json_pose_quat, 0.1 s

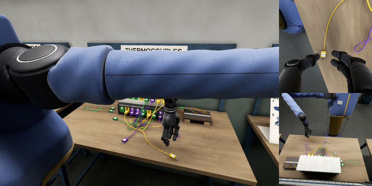R 481 -515 107, 2 -4 -100, 94 -33 3, 34, tips 0 -29 177, 15 28 178, -15 28 178. Base. Camera -222 -562 667, 88 27 -38, 29 -96 -2
{"arm": {"position": [0.481, -0.515, 0.107], "rotation": [0.021, 0.816, 0.577, -0.003], "gripper": 0.034, "thumb": [0.000, -0.029, 0.177], "index": [0.015, 0.028, 0.178], "middle": [-0.015, 0.028, 0.178]}, "base": [0.000, 0.000, 0.000]}

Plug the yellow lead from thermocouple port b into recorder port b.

{"arm": {"position": [0.465, -0.538, 0.080], "rotation": [0.023, 0.828, 0.560, -0.004]}}
